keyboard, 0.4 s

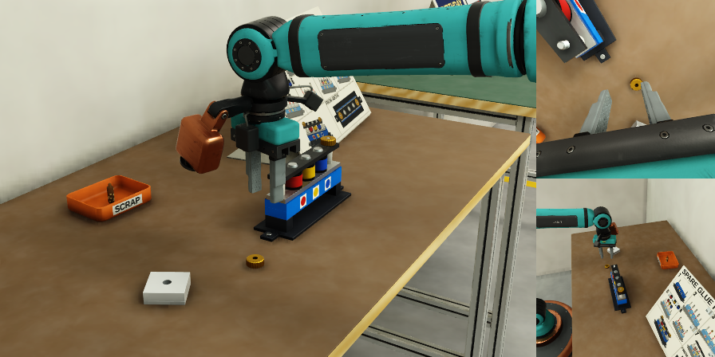R -9 458 1051, 0 100 1, 65 1 -76, 42. Camera 573, 0 39 92, 100 1 0

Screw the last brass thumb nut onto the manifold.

> a10 f57 s21 q10
